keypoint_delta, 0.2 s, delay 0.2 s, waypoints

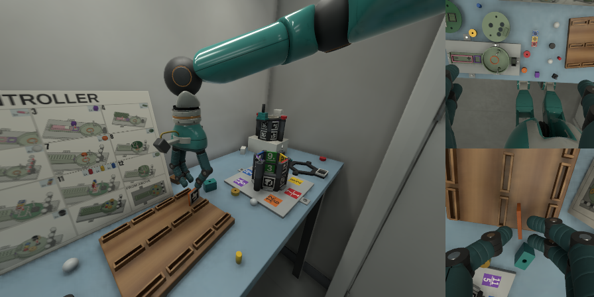R -76 210 320, 0 100 0, -88 0 48, 16, tips 0 -17 146, 12 16 147, -12 16 146. L -312 -32 40, 0 100 0, 74 0 67, 126, tips 0 75 145, 12 -74 147, -12 -74 147. Base. Head -42 21. Camera 290, 0 36 93, 100 0 0

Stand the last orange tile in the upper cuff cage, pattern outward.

R501514501504499498496499502t500501499i500500500m500500500 L500500500 B500500500 E502499
